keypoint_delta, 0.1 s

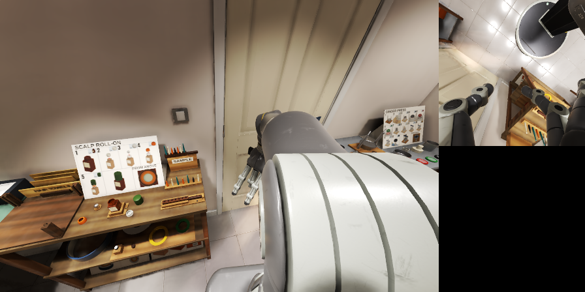R 169 513 421, 0 100 0, -69 0 -72, 56, tips 0 -50 176, 30 125 157, 0 30 178, -30 125 157. Base. Camera 721, 0 61 79, 100 0 0

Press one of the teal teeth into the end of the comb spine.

R449499504481500490518500510t500512500i500500500m500490500r500500500 B500500500
